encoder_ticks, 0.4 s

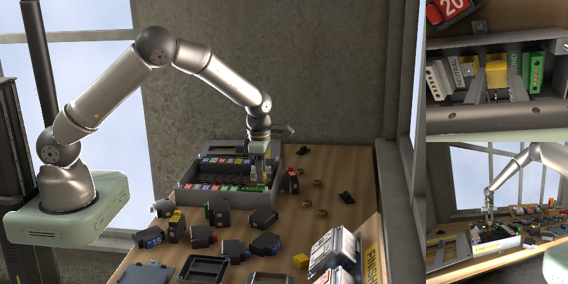R joints -6 44 32 94 -28 49 -131, 530 265 67, 0 1 -100, 0 -100 -1, 27. Torso joints 549. Camera 779 -1079 703, -26 90 -36, 97 25 -7
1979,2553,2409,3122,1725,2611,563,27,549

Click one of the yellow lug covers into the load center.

1971,2565,2402,3117,1718,2608,569,0,549
